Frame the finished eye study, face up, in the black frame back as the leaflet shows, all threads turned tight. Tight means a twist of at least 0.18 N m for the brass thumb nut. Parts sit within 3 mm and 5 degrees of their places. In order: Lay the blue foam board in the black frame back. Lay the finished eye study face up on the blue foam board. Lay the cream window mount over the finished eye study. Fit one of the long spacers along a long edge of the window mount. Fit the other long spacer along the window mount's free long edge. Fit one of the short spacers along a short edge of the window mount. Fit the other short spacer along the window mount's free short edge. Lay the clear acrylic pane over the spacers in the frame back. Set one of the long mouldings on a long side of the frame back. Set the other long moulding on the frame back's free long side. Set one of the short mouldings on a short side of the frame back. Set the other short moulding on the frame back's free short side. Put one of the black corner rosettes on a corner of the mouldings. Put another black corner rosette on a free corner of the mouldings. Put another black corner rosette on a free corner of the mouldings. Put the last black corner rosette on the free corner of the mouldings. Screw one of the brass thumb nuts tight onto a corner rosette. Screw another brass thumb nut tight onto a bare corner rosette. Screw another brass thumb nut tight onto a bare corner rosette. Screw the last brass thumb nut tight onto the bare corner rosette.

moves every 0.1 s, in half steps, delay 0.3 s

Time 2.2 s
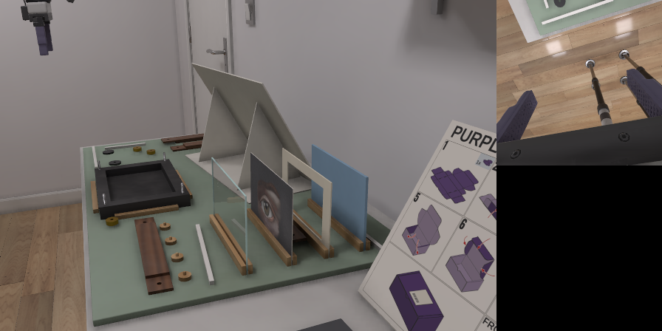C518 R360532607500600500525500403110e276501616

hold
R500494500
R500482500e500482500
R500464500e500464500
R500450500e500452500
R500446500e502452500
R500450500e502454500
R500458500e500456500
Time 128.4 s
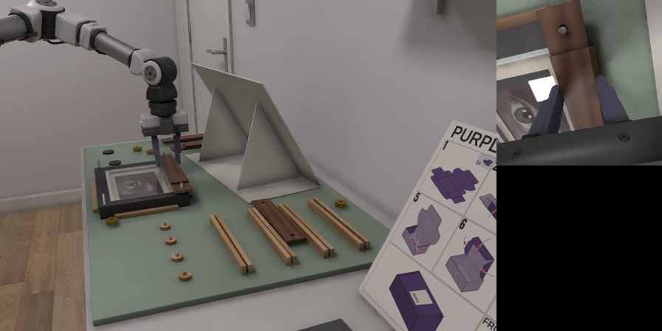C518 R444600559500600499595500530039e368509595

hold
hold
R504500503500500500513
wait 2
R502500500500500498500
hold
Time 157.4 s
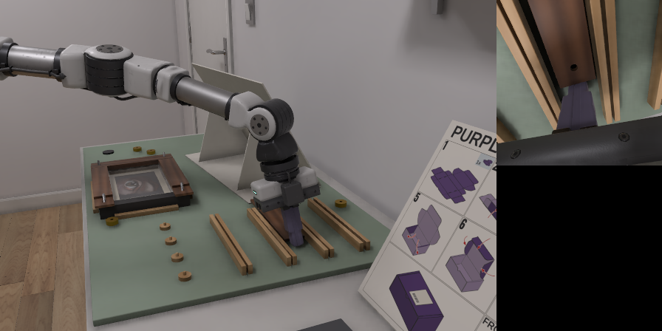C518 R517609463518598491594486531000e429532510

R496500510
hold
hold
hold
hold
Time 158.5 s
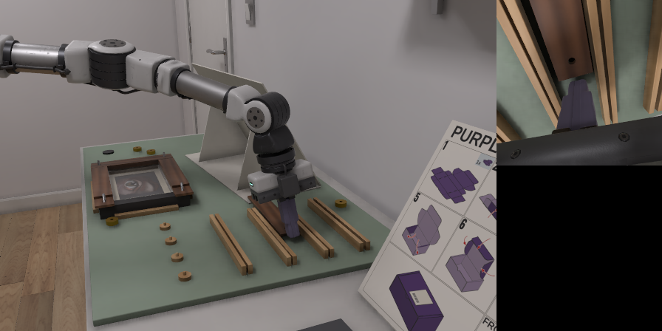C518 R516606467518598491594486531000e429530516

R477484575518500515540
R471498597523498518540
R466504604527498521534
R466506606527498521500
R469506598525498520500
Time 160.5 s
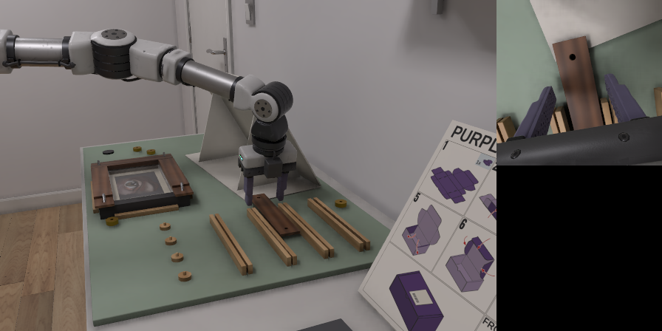C518 R503606507491596525596501529060e428526526

hold
R500500500500500500460
R500500500500500500460
R500500500500500500460
R500500500500500500460
R500500500500500500460
R500500500500500500490
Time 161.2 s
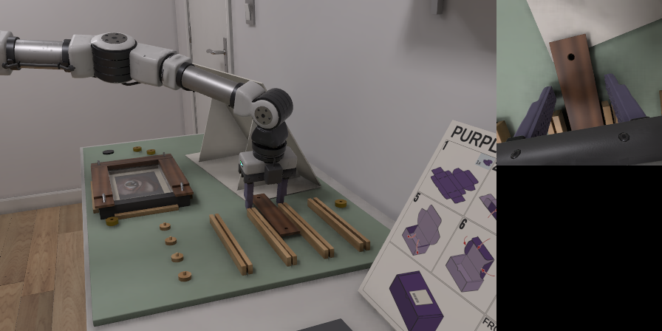C518 R503608506491596525596501529056e428528525

R500500500500500500490
R500500500500500500490
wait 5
R500484500
R500468500
R498454500500502500500
R492450499498506502500
R484454499498514502500
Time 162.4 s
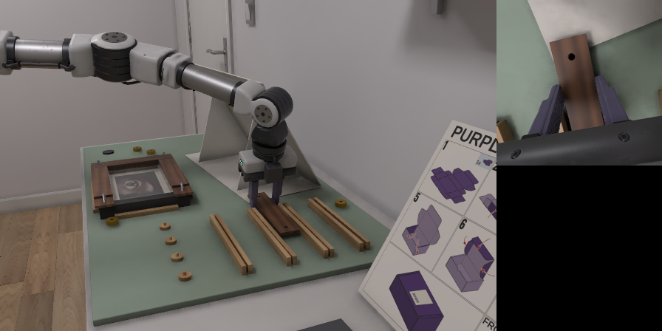C518 R503606507491596525596501529039e428527525

R476466500496520501500
R468482499496528501500
R462490500494534501500
R458494499494538501500
R456494499494538501500
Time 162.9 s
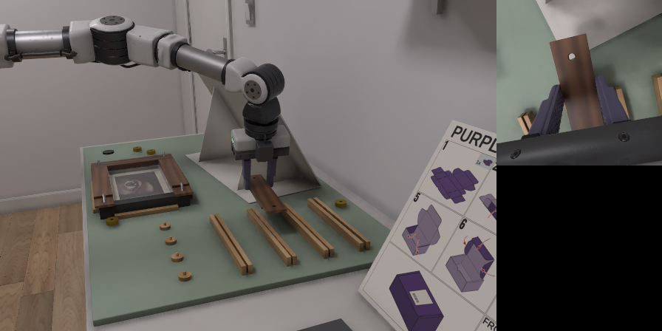C518 R500596506494597524598502518039e427519533

R456494497496538501500
R456494497496538501500
R456496499496538499500
R458494499498538500500
R458494499498538500500
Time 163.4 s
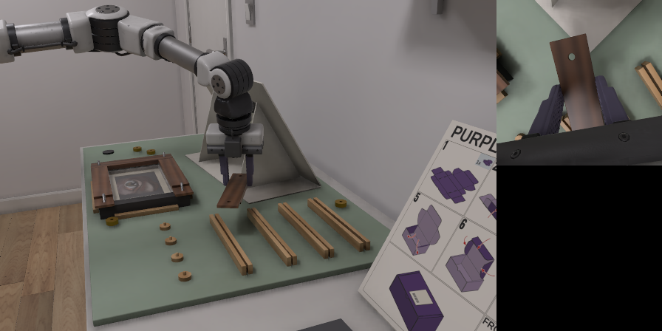C518 R489594506501598520599502485039e421514547

R458496497498538500500
R456496499498538500500
R456494499500538498500
R458494499500538498500
R458494497500538498500
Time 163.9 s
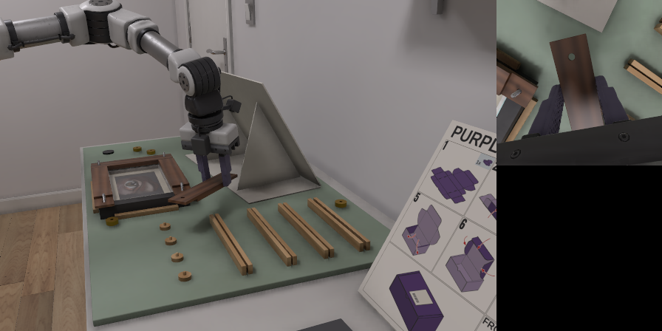C518 R478593505508598517588501452039e415510558

R458494497500538498500
R456494499502538498500
R456494499502538498500
R458494499503538496500
R458494497503538496500
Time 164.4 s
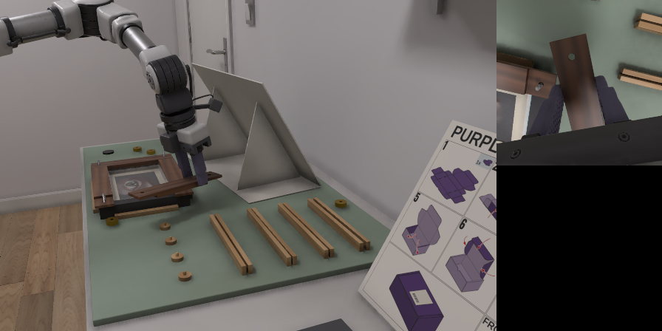C518 R467591504516598513566499425039e409506566

R458494497505536497500
R464496498505532497500
R472496499503524496500
R484498501502514498500
hold
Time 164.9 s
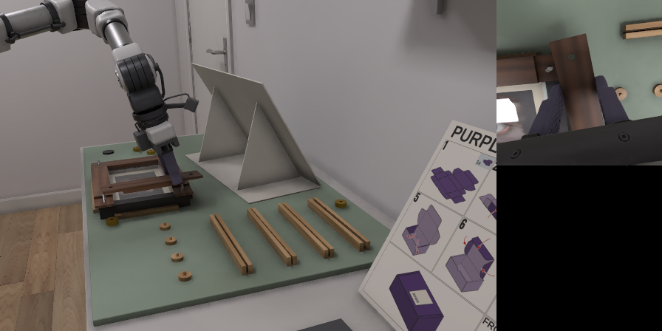C518 R456590504523597509538500408039e403502572

hold
hold
R497504508
R493510517
R489516531498500502500
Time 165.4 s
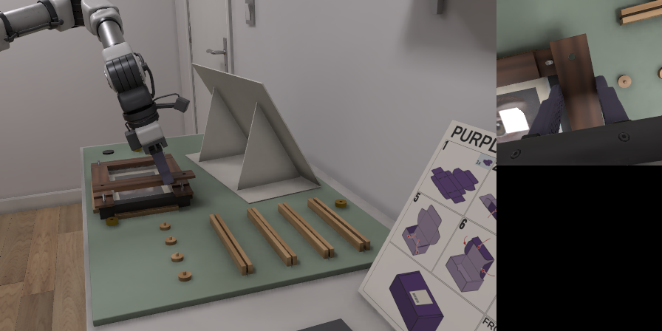C518 R453589504525597509530501405039e401500573

R487520538
R488518534
R492514525
R496512513
R499514506
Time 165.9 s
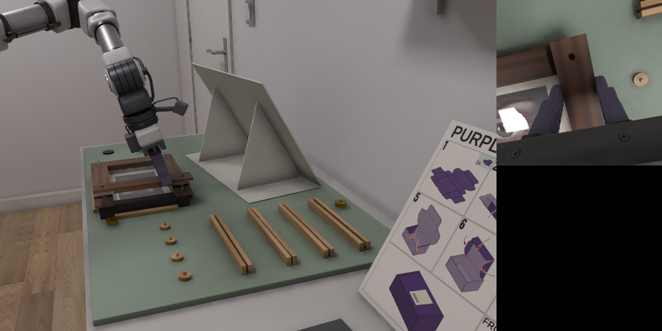C518 R451593510524597508530500405039e397501577

R500516502
R500514500
R500510498
hold
R500500500
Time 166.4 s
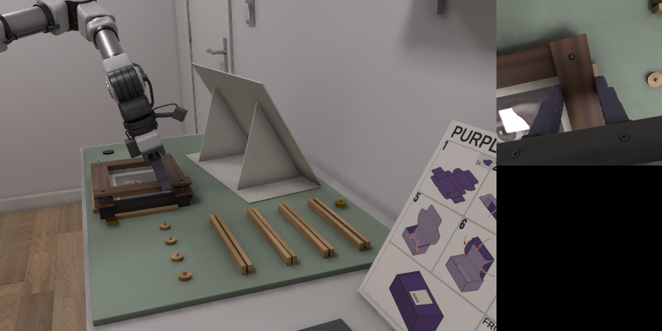C518 R450597513524597508530500405039e395503579

hold
R500500500
R500506500
R500512500
R500516500
R500516500
hold
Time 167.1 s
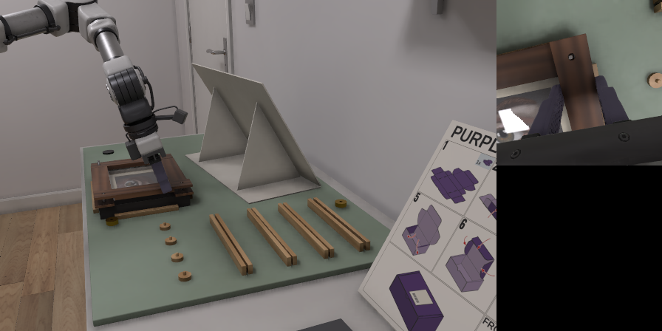C518 R450598513524597508530500405039e395504579

hold
hold
R498502500500500500513
hold
hold
hold
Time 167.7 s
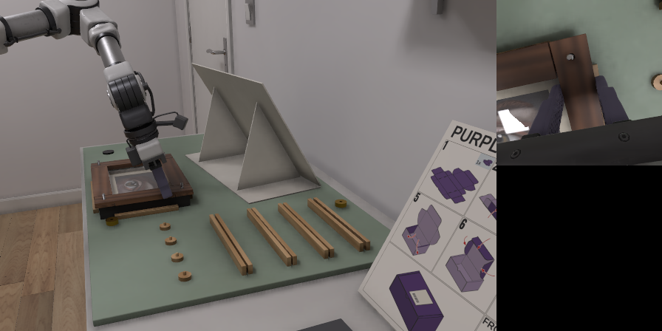C518 R450601512524597508530500405039e396506579

hold
hold
R500484500
R499468504500498500495
R493458517498494502500
R482462535495488503500
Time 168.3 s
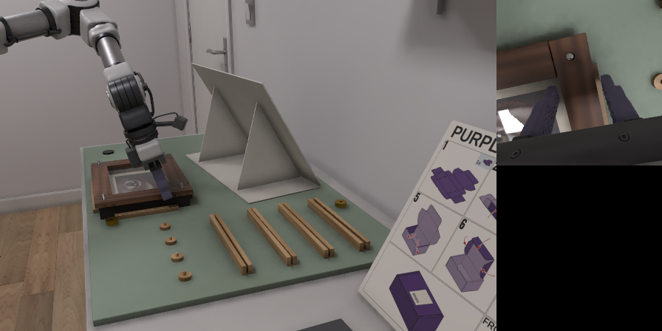C518 R450601512524597508530500405052e396506579

R469474562493480505500
R458486582493474507500
R449496597491470507500
R446500602490468509500
R446502604490468509500
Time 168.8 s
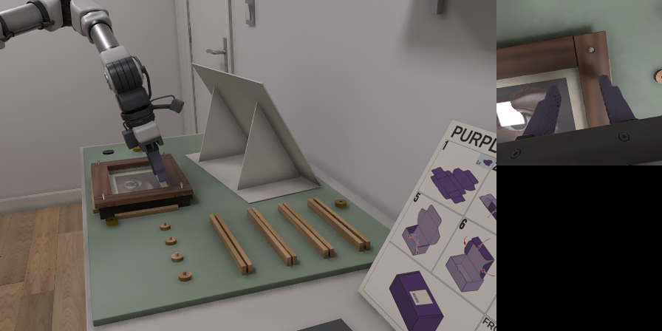C518 R446592519522597507538498407047e387500584

R446502604492468509500
R444502604492466509500
R444500604494466511500
R446500604494466511500
R446502602494468511500
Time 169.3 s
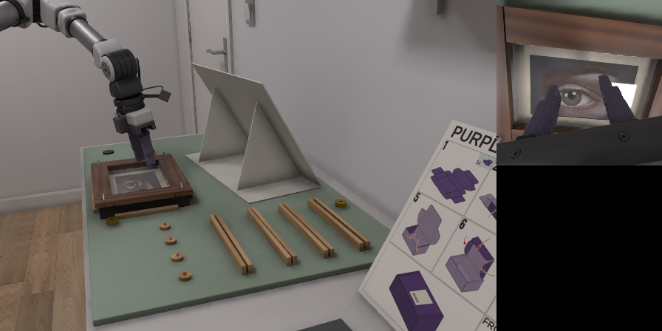C518 R433592545513599504562495421047e361498595

R448502601496468510500
R452500593496470510500
R464500571499476508500
R476500547499484506500
R488500522
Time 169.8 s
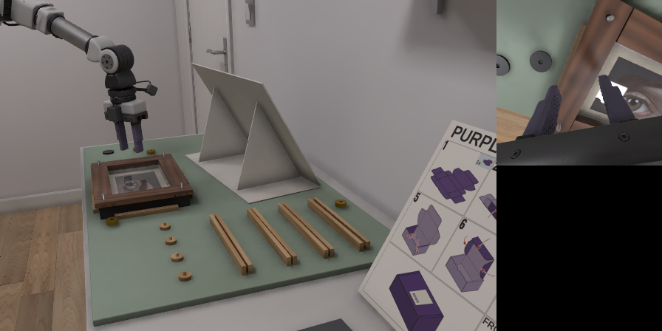C518 R419592571504600501582497443047e339496597

hold
hold
hold
hold
R500512498
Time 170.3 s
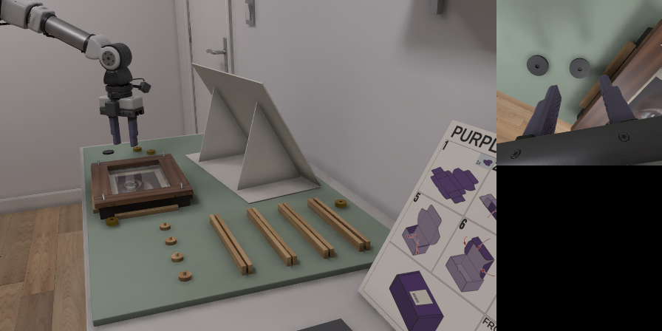C518 R413592582500600500589500454047e333496597

R500526498
R500544500
R500554500
R500554500
R500546500500500498500
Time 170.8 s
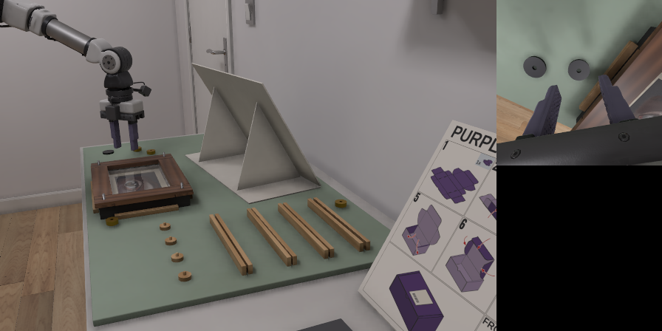C518 R413596582500600500589500454047e334497597

R500536500
R500526500
R500516500
R500506500
hold
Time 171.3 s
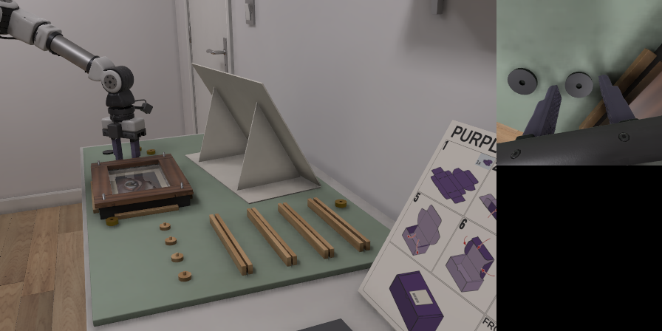C518 R413608582500600500589500454047e336504599

R500500500500500500460
R500500500500500500460
R500500500500500500460
hold
R500500500500500500460
R500500500500500500469
hold
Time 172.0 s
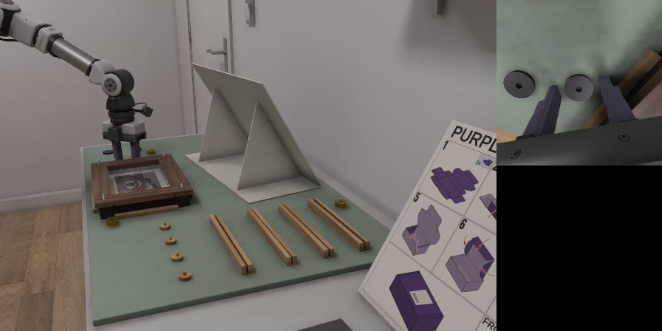C518 R413609582500600500589500454041e336506599

hold
R500488500
R500474500
R500458500
R497450495
R485446479
R472448461
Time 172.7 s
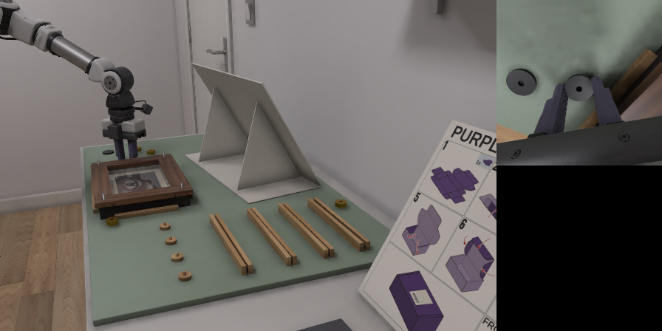C518 R413606582500600500589500454030e336504599

R461450443
R455452431e459480489
R455460433e459504493
R463468445e466504494
R479480466
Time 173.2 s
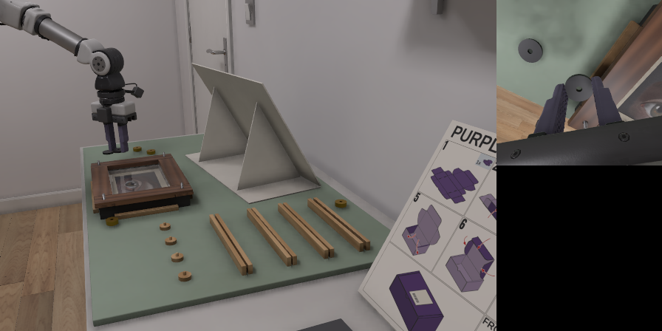C518 R408593575501600500589499454030e330494596

hold
hold
R500502502
hold
hold
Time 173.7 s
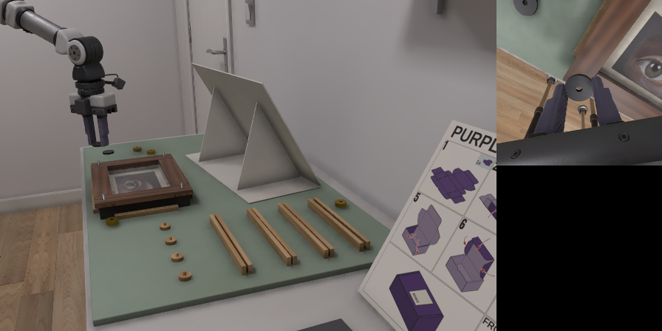C518 R401586563501600500589500454030e323493595

R499514496
R495528491500502502500
R494536489
R495534491
R497526493
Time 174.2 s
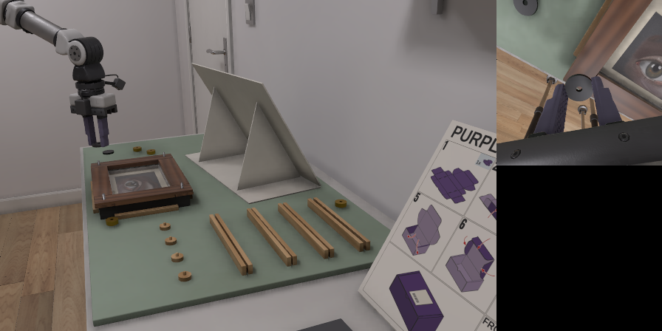C518 R400587563500600500589500454030e324494595

R498520498
R500518500
R500518500
R500518500
R500516500
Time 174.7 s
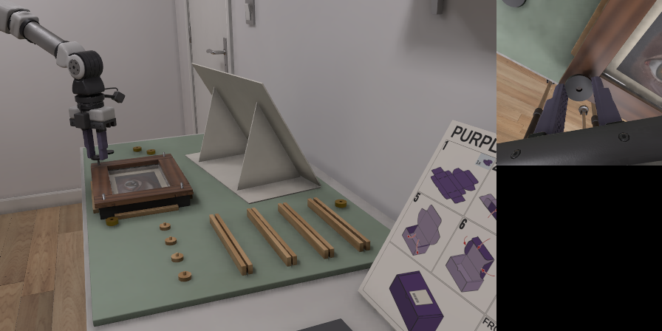C518 R399595561500600500588500453030e326498597

hold
hold
R500502500500500500514
hold
hold
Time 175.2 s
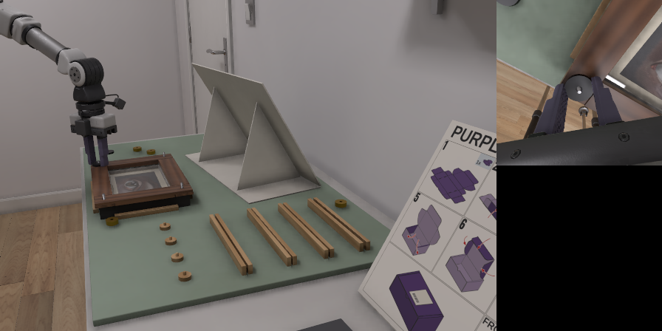C518 R399599561500600500588500453030e327500597

hold
hold
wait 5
R502488500
R502476502500500500510
R500466510
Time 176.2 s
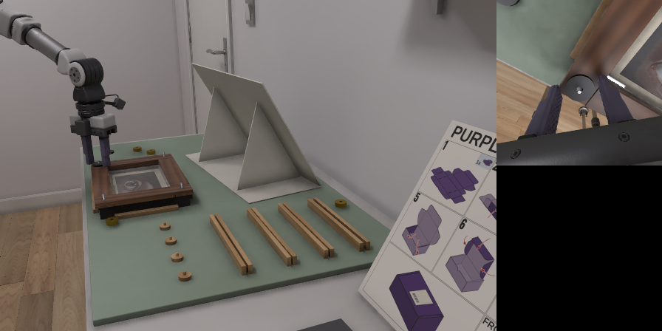C518 R399599561500600500588500453044e327501597

R500466522
R500480545
R503498565
R504516584
R504526594500498500500
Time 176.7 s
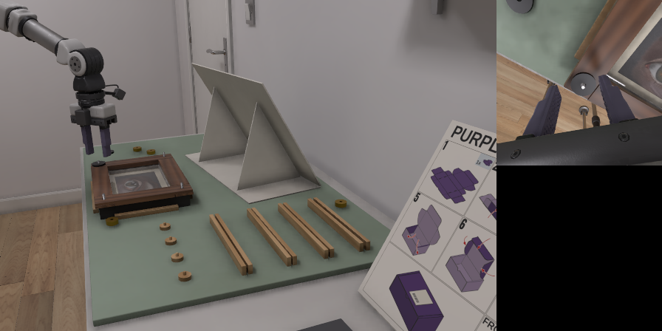C518 R400592564500600500588500453053e325497596

R504528596
R503526588
R503520565
R501514541
R501506518
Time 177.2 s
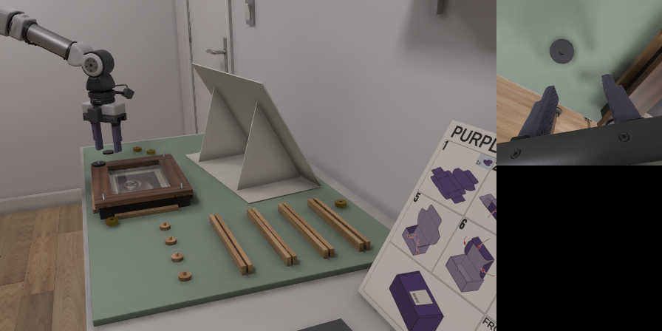C518 R401597586500600499589500454054e320500596

hold
R500500500
hold
R500502500
R500514500
R500528500
R498536498
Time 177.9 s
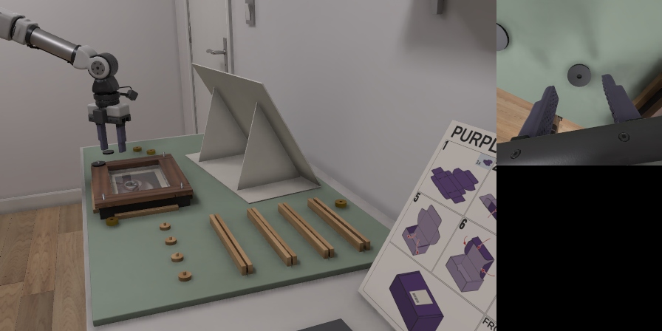C518 R401599594500600499589500454054e319503596

R498534498
R500528500
R500522500
R500512500
R500504500
